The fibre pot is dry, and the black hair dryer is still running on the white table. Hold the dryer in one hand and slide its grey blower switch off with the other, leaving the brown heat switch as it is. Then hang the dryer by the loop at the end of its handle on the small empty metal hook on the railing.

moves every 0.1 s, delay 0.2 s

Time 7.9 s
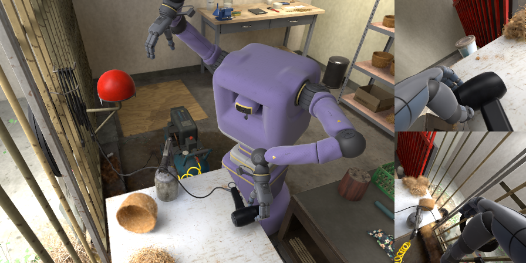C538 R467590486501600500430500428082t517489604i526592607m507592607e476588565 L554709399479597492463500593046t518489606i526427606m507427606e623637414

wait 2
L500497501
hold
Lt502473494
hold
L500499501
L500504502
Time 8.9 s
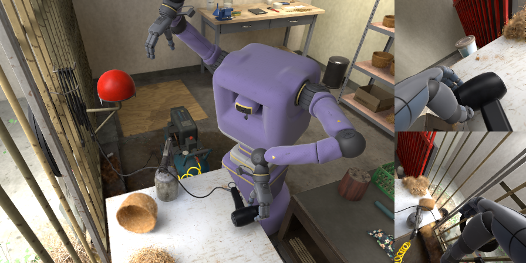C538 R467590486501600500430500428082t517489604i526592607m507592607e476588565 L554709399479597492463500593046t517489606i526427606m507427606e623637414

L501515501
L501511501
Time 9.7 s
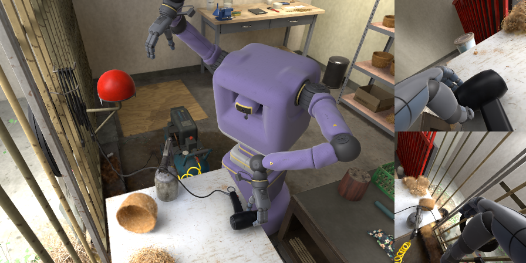C538 R467590486501600500430500428082t517489604i526592607m507592607e476588565 L554717400479597492463500593048t517491606i526427607m507427607e621642414

Li500496500m500497500
Lt500504500i500501500
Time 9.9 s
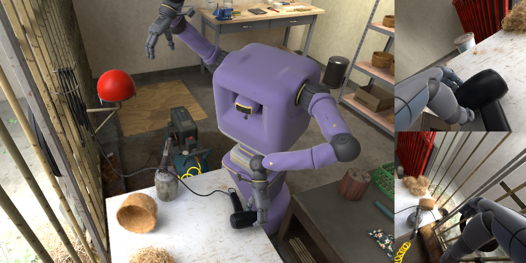C538 R467590486501600500430500428082t517489604i526592607m507592607e476588565 L553718400479597492463500593053t517493606i526424607m507424607e621642414

Lt500499500i500502500m500502500
L499502500
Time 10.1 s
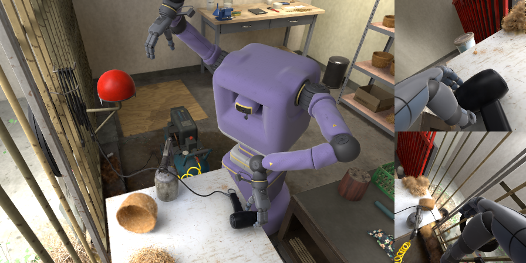C538 R467590486501600500430500428082t517489604i526592607m507592607e476588565 L553718400479597492463500593064t517499605i526420607m507420607e621642414

L498505500
L498507500
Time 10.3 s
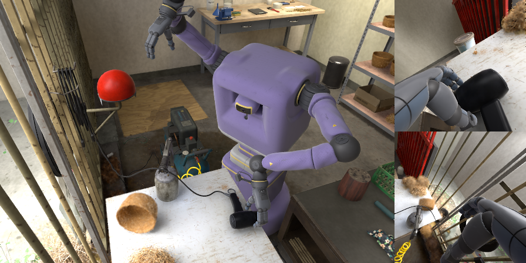C538 R467590486501600500430500428082t517489604i526592607m507592607e476588565 L553718400479597492463500593063t517500605i526421607m507421607e621642414

L498505500e492502501
L499503500
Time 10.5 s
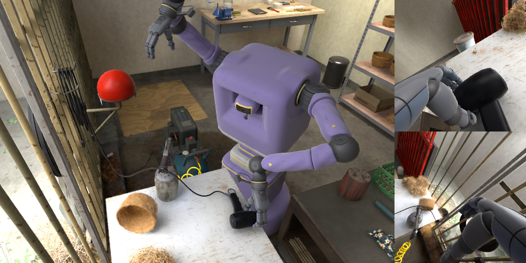C538 R467590486501600500430500428082t517489604i526592607m507592607e476588565 L553719399479597492463500593061t517498605i526421607m507421607e620643414

hold
hold
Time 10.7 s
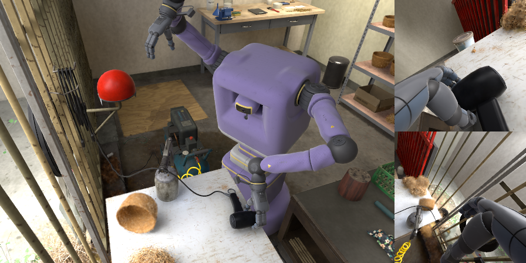C538 R467590486501600500430500428082t517489604i526592607m507592607e476588565 L552721399479597492463500593061t517498605i526421607m507421607e619644414

Lt500494500i500505500m500505500
hold
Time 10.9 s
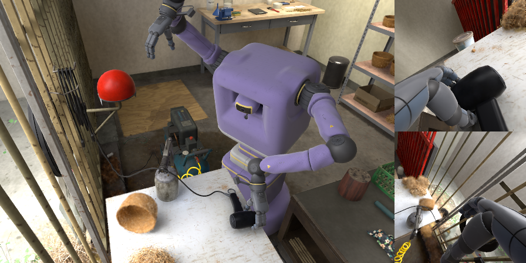C538 R467590486501600500430500428082t517489604i526592607m507592607e476588565 L552721399479597492463500593061t517498605i526421607m507421607e619644414

Lt499494500i500505500m500505500
Lt499500500i500500499m500505500
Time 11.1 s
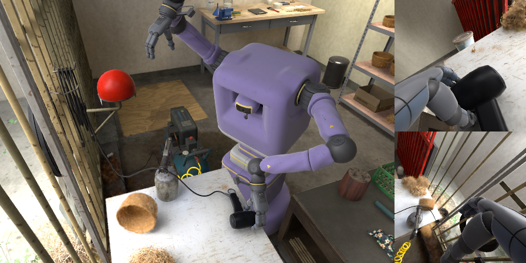C538 R467590486501600500430500428082t517489604i526592607m507592607e476588565 L552721399479597492463500593059t517497605i526422607m507422607e619644414

Lm500505500
Li500499500
Lm500505500
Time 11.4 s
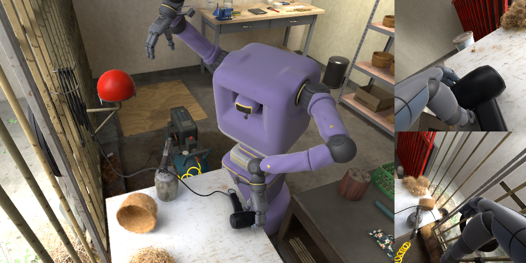C538 R467590486501600500430500428082t517489604i526592607m507592607e476588565 L552721399479597492463500593054t517495605i526426607m507426607e619644414

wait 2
Lt500493501i500503500m500502500
Lt501482499i500511498m500506499
Lt502471496i500518496m500510498
